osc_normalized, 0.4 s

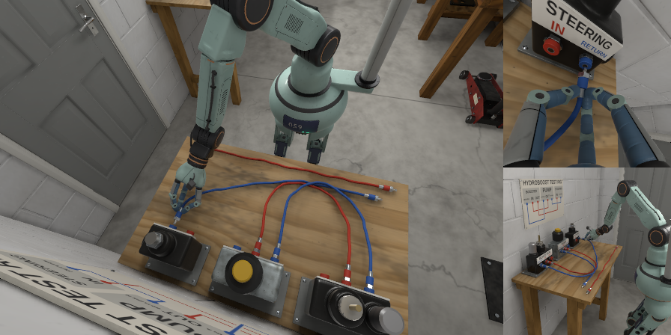R 577 -295 951, 78 -24 -57, -21 -97 12, 4, tips 0 -21 145, 6 1 148, -4 1 147. Base. Camera 740 57 1631, -45 -22 -86, -29 95 -8

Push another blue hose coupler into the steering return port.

[0.029, 0.009, 0.000, 0.000, 0.000, -0.015, 0.56, 0.000, 0.000, 0.000, 0.000, 0.000, 0.000, 0.000, 0.000, 0.000, 0.000, 0.000, 0.000]
